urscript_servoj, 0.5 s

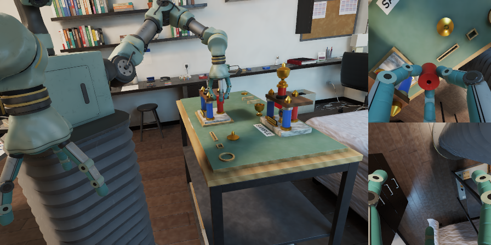R joints 96 38 -74 130 -119 127 139, 354 -147 233, 0 0 -100, 0 100 0, 142, tips 0 -82 147, 71 41 147, -71 41 147. L joints 16 127 -47 111 -78 65 -80, 240 586 191, 1 0 -100, 60 -80 1, 28, tips 0 21 146, 20 -11 146, -20 -12 146. Torso joints 385. Base. Camera 749 -233 463, -63 69 -37, 76 64 -10
servoj([1.6674, 0.6687, -1.2942, 2.2741, -2.0761, 2.2144, 2.4321]) # right
rq_move(0) # right
set_thumb([0.000, -0.082, 0.147]) # right
set_index([0.071, 0.041, 0.147]) # right
set_middle([-0.071, 0.041, 0.147]) # right
servoj([0.2828, 2.2238, -0.8286, 1.9347, -1.3552, 1.1348, -1.3968]) # left
rq_move(204) # left
set_thumb([0.000, 0.021, 0.146]) # left
set_index([0.020, -0.011, 0.146]) # left
set_middle([-0.020, -0.012, 0.146]) # left
set_torso([0.385])
set_base([0.000, 0.000, 0.0000])

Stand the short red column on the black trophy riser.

servoj([1.6680, 0.6684, -1.2958, 2.2723, -2.0771, 2.2143, 2.4303]) # right
servoj([0.4709, 2.3719, -1.0829, 1.6989, -1.2451, 1.3477, -1.9042]) # left
rq_move(231) # left
set_thumb([0.000, 0.010, 0.142]) # left
set_index([0.007, -0.004, 0.140]) # left
set_middle([-0.007, -0.004, 0.140]) # left
set_base([0.000, 0.000, -0.0002])
